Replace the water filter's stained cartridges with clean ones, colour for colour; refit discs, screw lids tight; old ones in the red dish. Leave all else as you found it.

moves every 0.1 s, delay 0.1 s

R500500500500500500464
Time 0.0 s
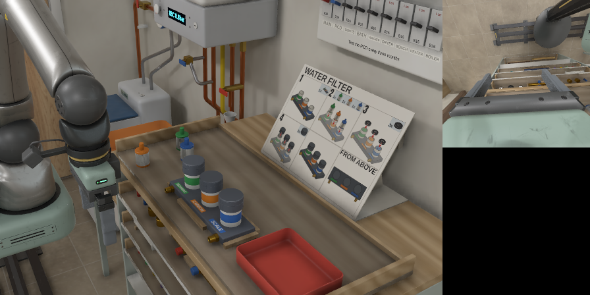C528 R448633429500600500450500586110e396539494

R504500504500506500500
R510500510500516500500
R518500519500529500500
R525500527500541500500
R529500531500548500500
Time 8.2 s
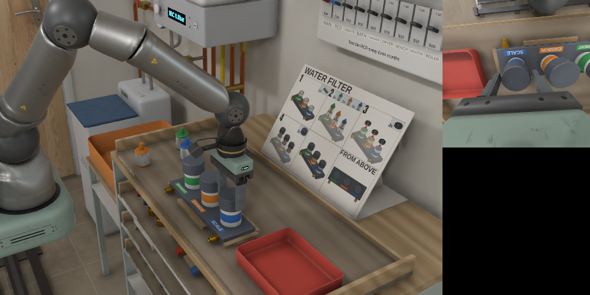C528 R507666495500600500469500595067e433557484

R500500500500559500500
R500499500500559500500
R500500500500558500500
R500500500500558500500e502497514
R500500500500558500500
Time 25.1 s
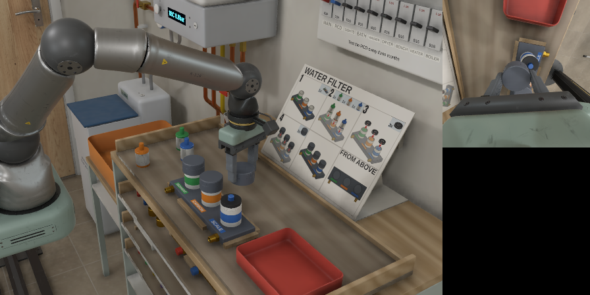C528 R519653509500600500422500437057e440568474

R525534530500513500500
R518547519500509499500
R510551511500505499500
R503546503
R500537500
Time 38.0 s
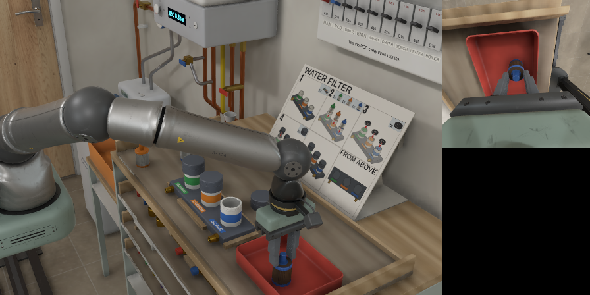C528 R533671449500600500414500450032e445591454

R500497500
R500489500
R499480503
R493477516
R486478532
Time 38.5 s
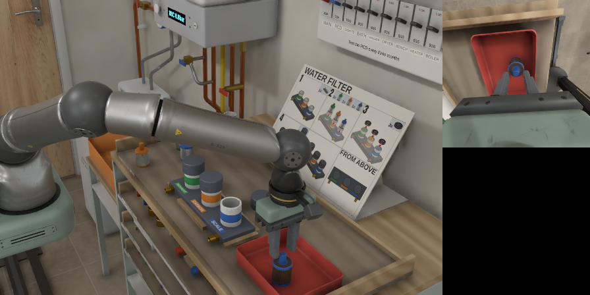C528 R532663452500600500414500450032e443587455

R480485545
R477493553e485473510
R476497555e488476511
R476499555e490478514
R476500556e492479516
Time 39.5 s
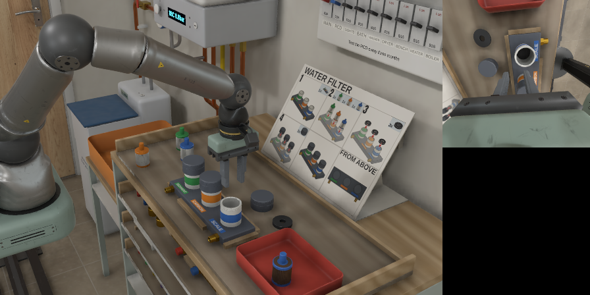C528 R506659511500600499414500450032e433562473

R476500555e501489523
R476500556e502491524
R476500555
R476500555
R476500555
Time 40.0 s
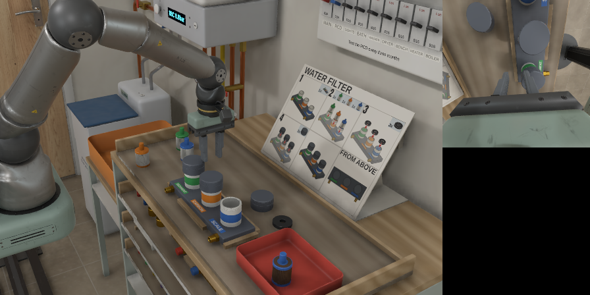C528 R492659541500600499414500450032e434557487

R476500556
R476500556e509500527
R476501554
R478505551
R481508545
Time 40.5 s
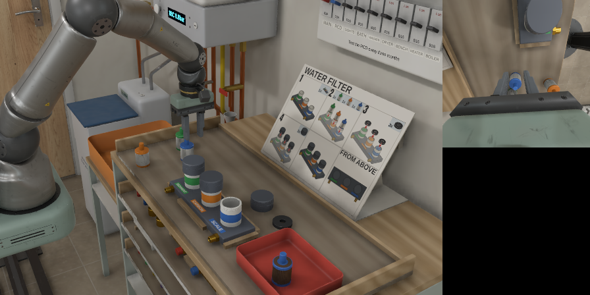C528 R479660571500600499414500450032e439557504

R488508529
R494507513
R498505503
hold
R500500500
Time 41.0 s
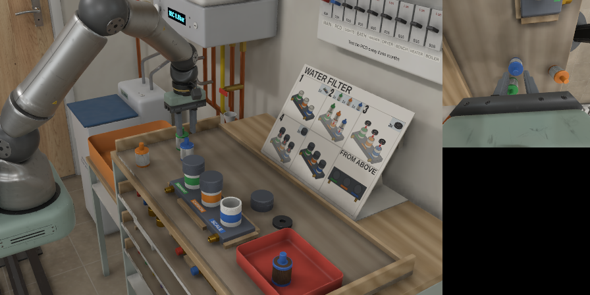C528 R476663579500600500414500450032e441559510

hold
hold
R500510501
R500519503
R500519503
R500513501
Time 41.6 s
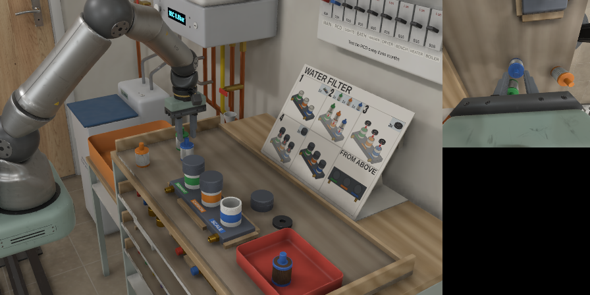C528 R476669580500600500414500450032e444561511

R500507499
R500502499500500500468
hold
hold
hold
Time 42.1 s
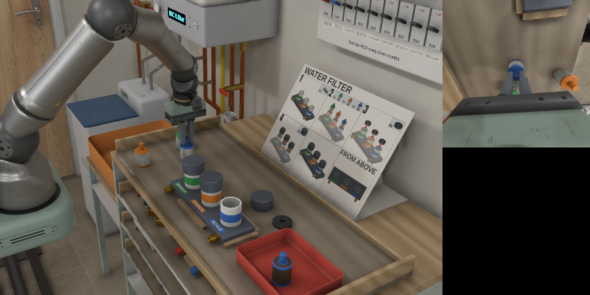C528 R476671580500600500414500450013e445562512

R500498500
R500489500
R501477499e491493492
R503462493e484487486
R506451486e476481482
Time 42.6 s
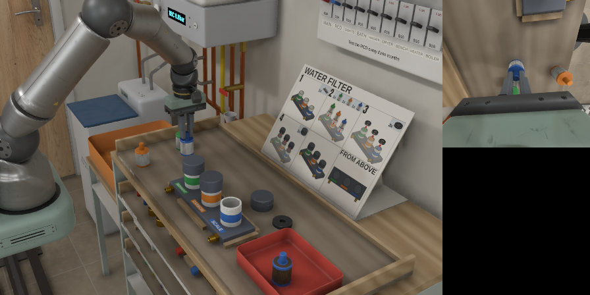C528 R477658578500600500414500450013e441558508

R509453473e474482478
R514463461
R518478452
R519490447
R520497445
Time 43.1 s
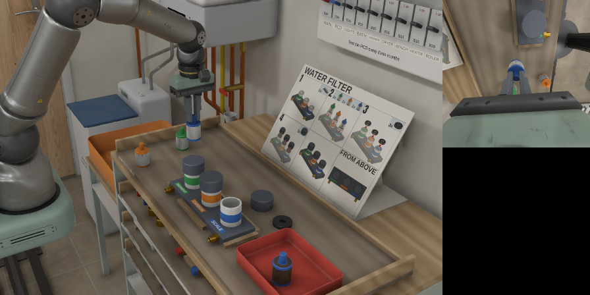C528 R484644557500600500414500449013e428551495

R521499444e492501473
R521500444e494504473
R521501444e495505475
R520500445e496506477
R521500444
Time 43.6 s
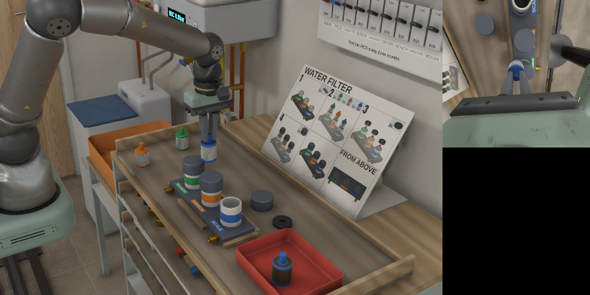C528 R496644526500600500414500449013e425553481

R521501444
R520503445
R518508450
R516513457
R510513473
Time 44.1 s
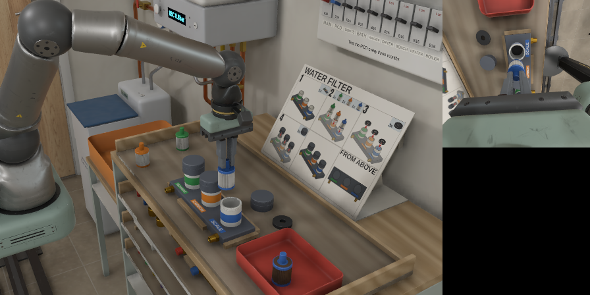C528 R506647498500600500414500449013e426559469

R504511489e504507491
R501506498
R500502500
hold
hold
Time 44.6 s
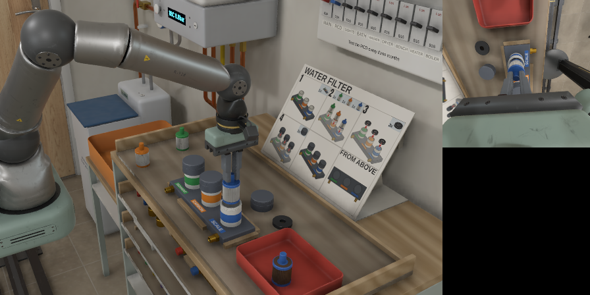C528 R507650495500600500414500450013e427561467

hold
R500504501
R500510501
R500516500
R500520500
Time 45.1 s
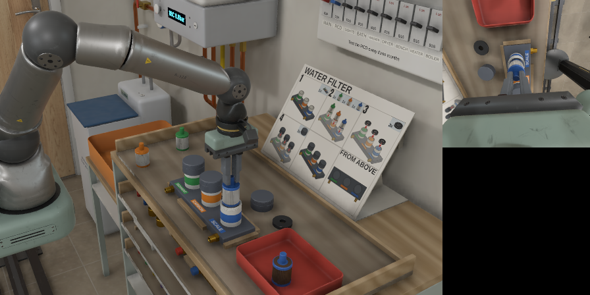C528 R507656495500600500414500449013e428562467

R500525500
R499527500
R500520500
R500511500
hold
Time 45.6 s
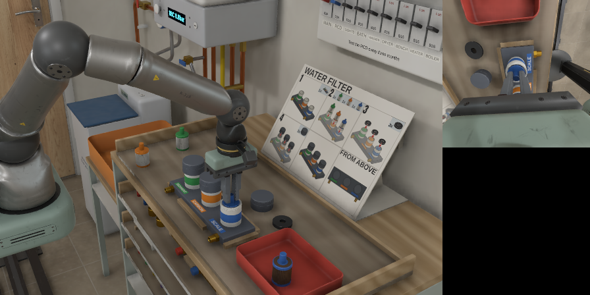C528 R507666495500600500414500449013e432566465

hold
R500501500500500500519
hold
hold
hold
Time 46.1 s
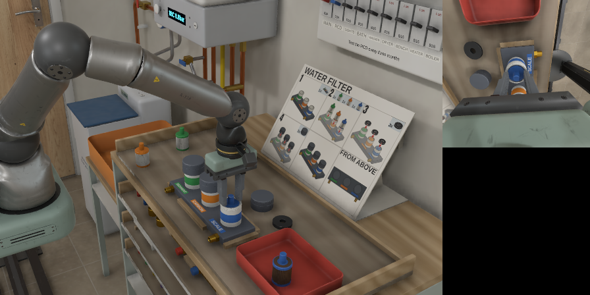C528 R507666495500600500414500449032e432566465

R500498500
R500491500
R502483500
R514481502
R529484504500500500531e517512503
R544491505
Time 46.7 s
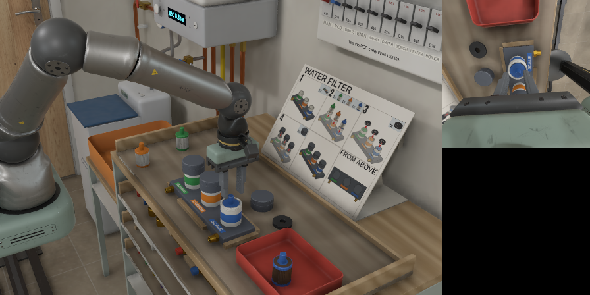C528 R511659496500600500414500450032e434567467

R552500506
R550515507
R543530505
R530541503
R517545502
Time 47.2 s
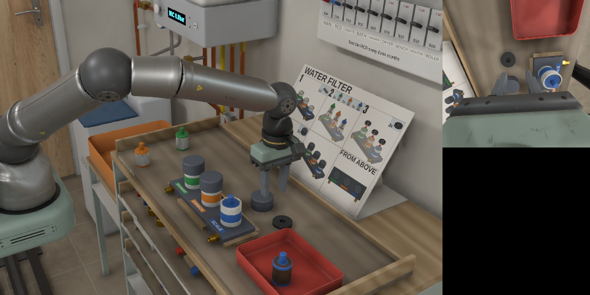C528 R536666499499600500414499450063e454585473

R506534501e511520498
R502520500
R500508500
hold
R500500500
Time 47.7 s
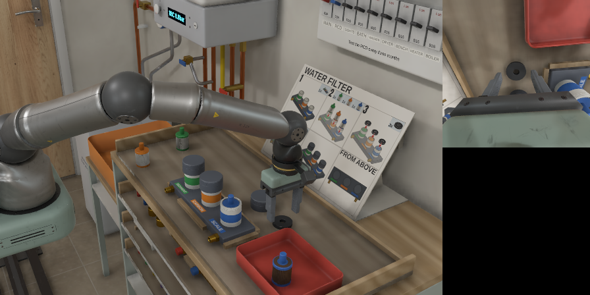C528 R539679499500600500414500450063e457591473

hold
hold
R500508500
R500515501
R500514501
R499509500
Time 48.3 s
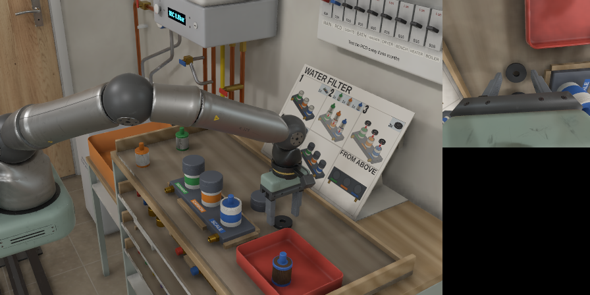C528 R539683499500600500414500450063e458593473

R499505500
R500502500500500500460
R500500500500500500460
R500500500500500500460
R500500500500500500490
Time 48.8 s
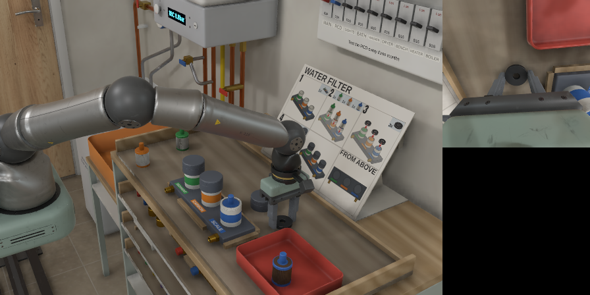C528 R539685499500600500414500449048e459593473

R500498500500500500490
R500487500500500500490
R498473500
R492457499
R483448498
R466455495e467463488
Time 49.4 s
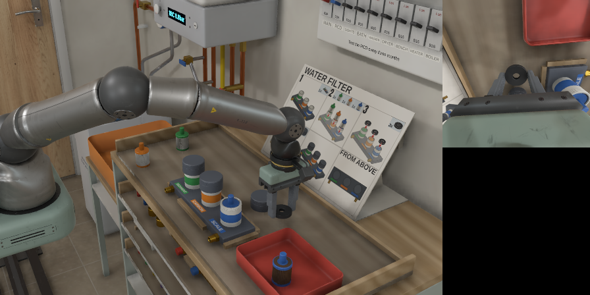C528 R536670499501600500414500449048e452582472

R451470493
R445485492
R446495494
R461500496
R479501498
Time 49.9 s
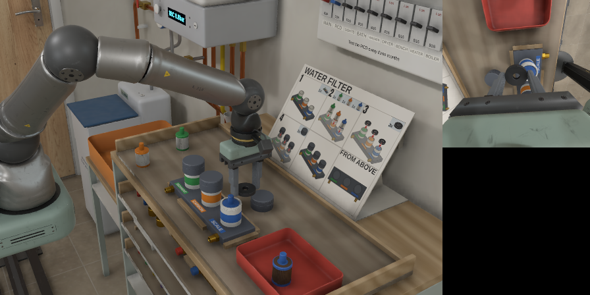C528 R510659496501600499414500450048e431564467

R492501499
hold
hold
hold
hold
R501504500
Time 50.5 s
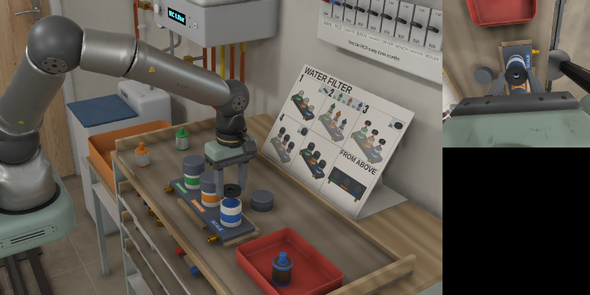C528 R507659495500600500414500449048e430563466

R501509499
R501513499
R500514500
R500511500
R500507500
